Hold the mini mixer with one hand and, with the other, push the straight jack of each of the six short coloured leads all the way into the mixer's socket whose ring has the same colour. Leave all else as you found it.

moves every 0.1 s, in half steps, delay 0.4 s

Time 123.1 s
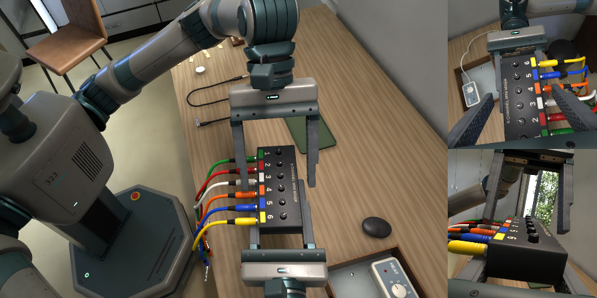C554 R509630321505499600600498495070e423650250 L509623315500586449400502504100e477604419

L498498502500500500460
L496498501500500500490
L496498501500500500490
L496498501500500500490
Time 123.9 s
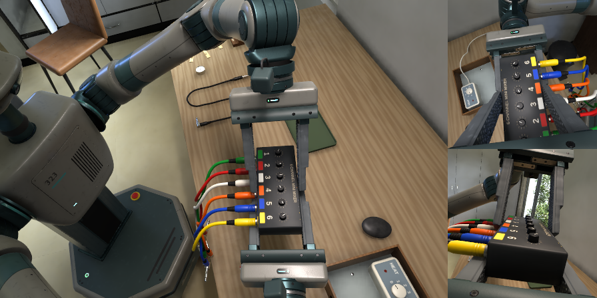C554 R509630322505499600600498495070e423650250 L509623315500585448400502504070e477605419

R498498502500500500518
hold
hold
hold
hold
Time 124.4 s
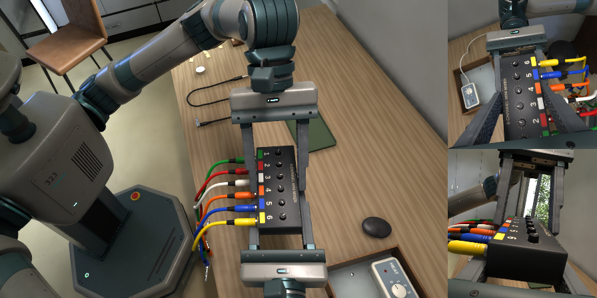C554 R509630321505499600600497495088e423650250 L508623315499585448400502505070e477605419

hold
R495498487
R494500462
R492500433
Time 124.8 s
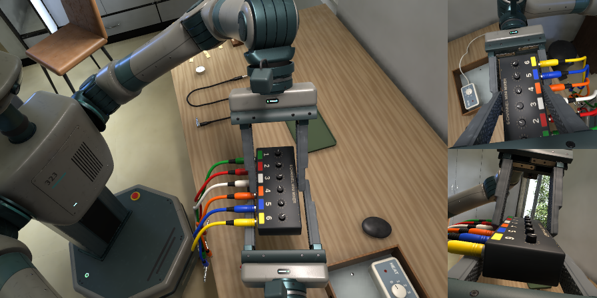C554 R509630322504499600600497495088e423650251 L508623315499585448400502505070e477605419

R492502412
R491504406
R493504410500500502500
R492504421 L498486508
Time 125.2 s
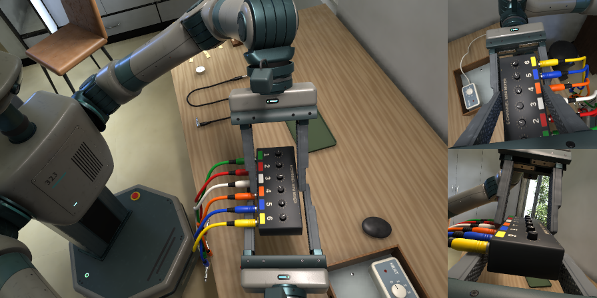C554 R509630316505499600600497495088e422650250 L509623315500585448400503504070e477605420

R492504431 L504470521499498504500
R492504449 L512462541497496503500
L521466566497494503500
L529474592499490504500e500500557
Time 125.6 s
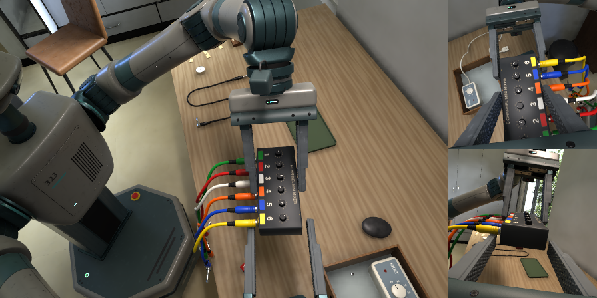C554 R508631298505499600600498495088e423648251 L509623315500586448400503504070e477604419

R495498505 L538482610499488506500e501504572
L540488619499488506500e501510582
L543498624499488504500e503518582
L548510621499488504500e503526580
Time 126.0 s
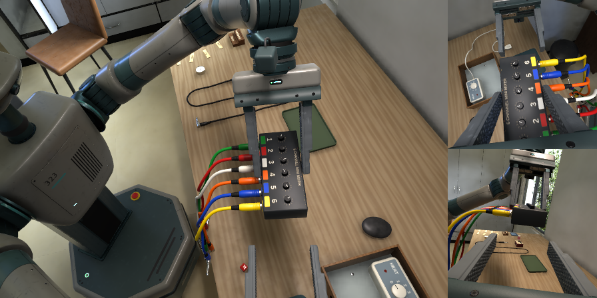C554 R508632292505499600600498495088e425647255 L512619325502585448400502501070e477604426

L553524614499486504500
L561544599499486504500
L564564581499486504500
L565584559499488504500
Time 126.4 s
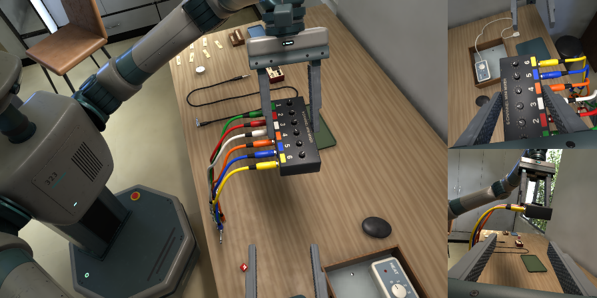C554 R508632293505499600600498495088e426646255 L520618346505585448400501493070e477606442

L565596539499490504500e517556526
L562602524499492504500e520558512
L560606515e520556504
L561608513e521560498
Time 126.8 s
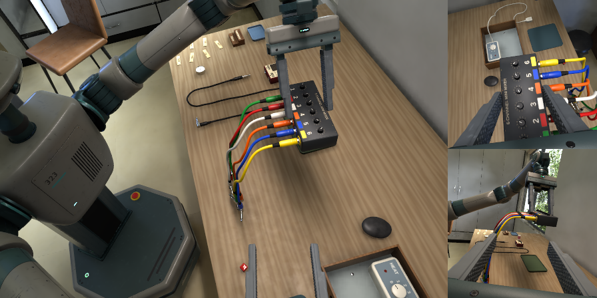C554 R508632293505499600600498495088e426646256 L532629361508585448401500485070e478614453

L561610511e520562494
L561610511e521560486
L561610511e520560482
L561610511e519560477
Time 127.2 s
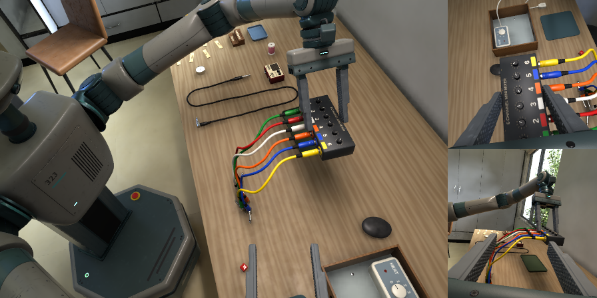C554 R508632293505499600600498495088e426646256 L545651365509585448402499481070e482624456

L561610511e518560473
L559606511e517560469
L555600510e516556463
L549588508e515550460
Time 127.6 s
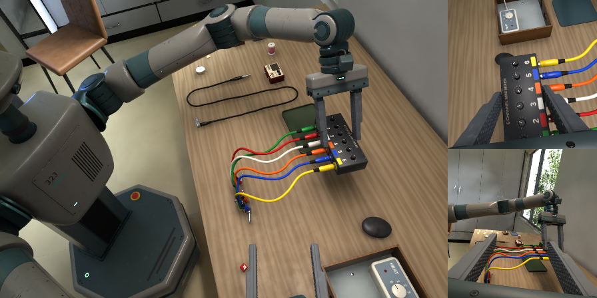C554 R508632293505499600600498495088e426646255 L557672367508585448402498481070e485634454

L541574507e513544458
L534560505e511536459
L527548506e508532461
L522540505e506526462
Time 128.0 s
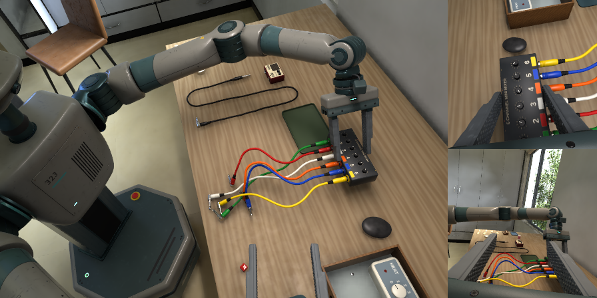C554 R508632293505499600600498495088e426646255 L566688369508585448402498482070e488644449

L518532504
L514526503
L512520503
L508512502
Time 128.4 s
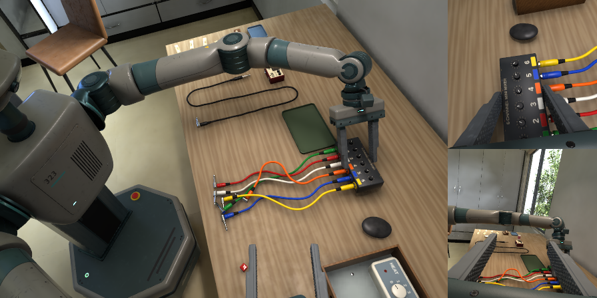C554 R508632293505499600600498495088e425646254 L572699370509585448402499481070e490649444

L503504503500500498500
hold
L498504502
hold
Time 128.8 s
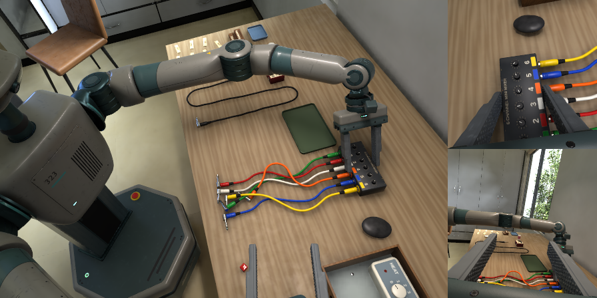C554 R508632293505499600600498495088e426646255 L575703371509585448402499481070e490652441

hold
hold
hold
R493498503
hold
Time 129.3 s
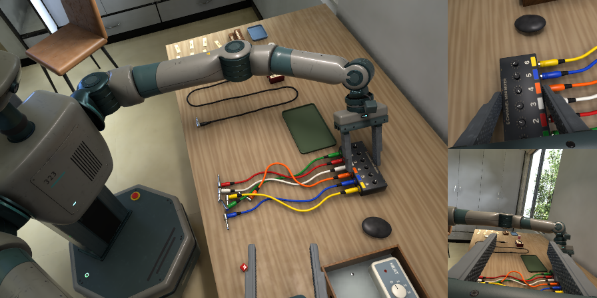C554 R508632293505499600600498495088e426646255 L575703371510585448402500482070e490652441

hold
hold
L498506500500500500522
hold
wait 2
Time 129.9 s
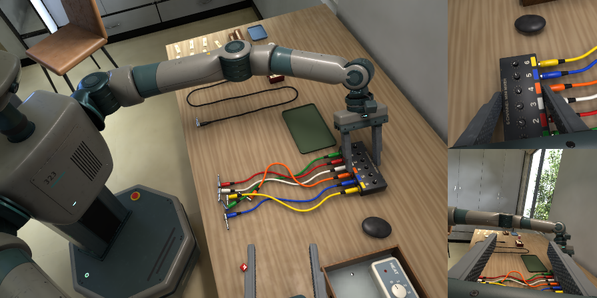C554 R508632293505499600600498495088e425646255 L575703371510585448402500482070e490652441

R491498502 L493490503
L492464510
L487436524
L475412540
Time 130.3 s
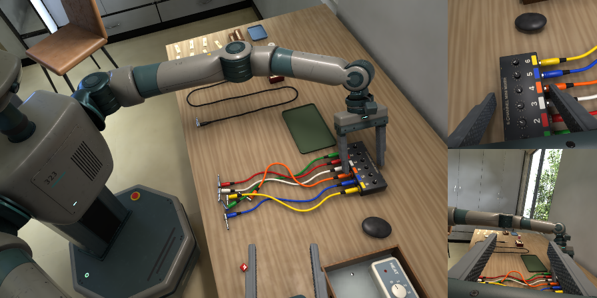C554 R508632293505499600600498495088e425646254 L575704371509585448402500482092e491652441

L458406554e482456566
L442408563e476454585
L430416569
L426426570
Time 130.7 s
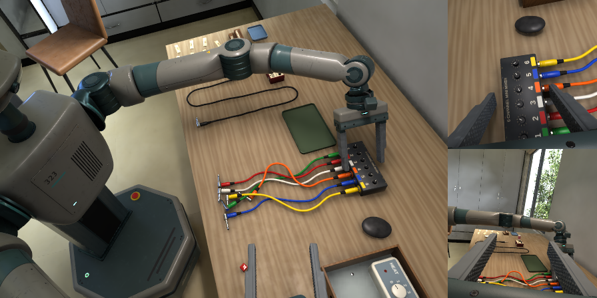C554 R508632293505499600600498495088e425646254 L574696374510585448402500482092e490648445

L426434568
L432444561
L440454551
L460470532
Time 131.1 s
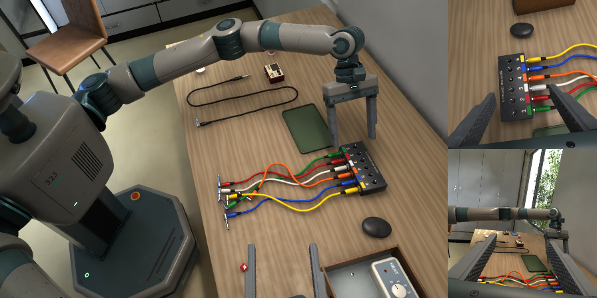C554 R508632293505499600600498495088e425647254 L565682384510585448402500481092e484641463

L479484514
hold
hold
hold
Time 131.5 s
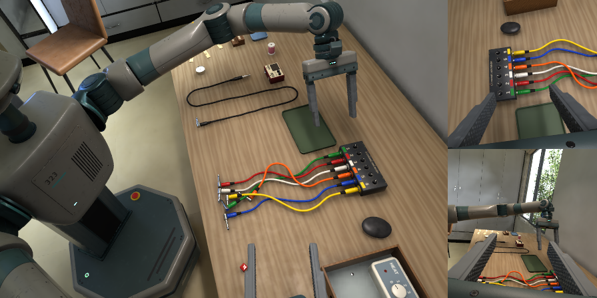C554 R508632293505499600600498495088e425647255 L553673395510585448402500481092e478639476

hold
hold
L497498497
L495498495
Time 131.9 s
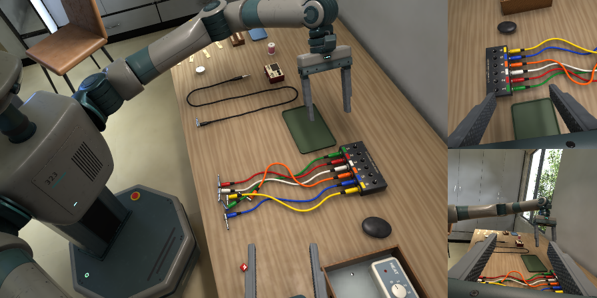C554 R508632293505499600600498495088e425647255 L552672395510585448402500482092e477639476

hold
L497496497
hold
hold
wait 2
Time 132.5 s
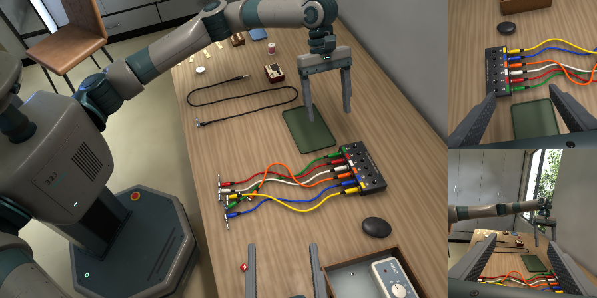C554 R508632293505499600600498495088e425647255 L552672395509585448402500482092e477639476

hold
R494498501
hold
hold
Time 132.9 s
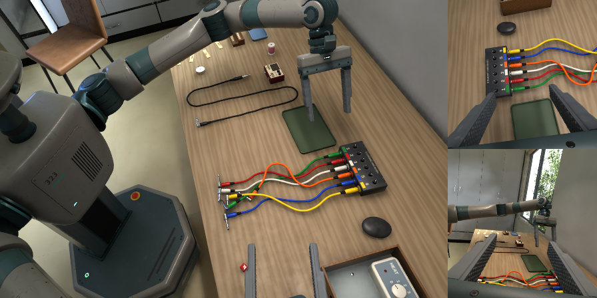C554 R508632293505499600600498495088e425647255 L552672395509585448402500482092e477639476

hold
hold
hold
hold
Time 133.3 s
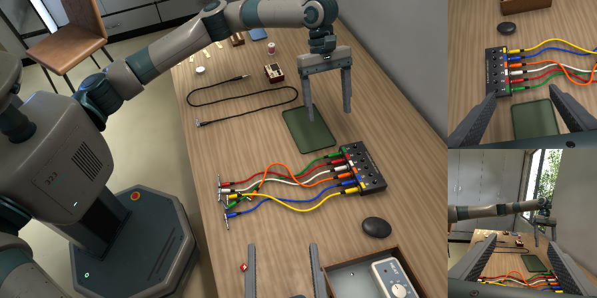C554 R508632293505499600600498495088e425647255 L552672395509585448402500482092e477639476

done
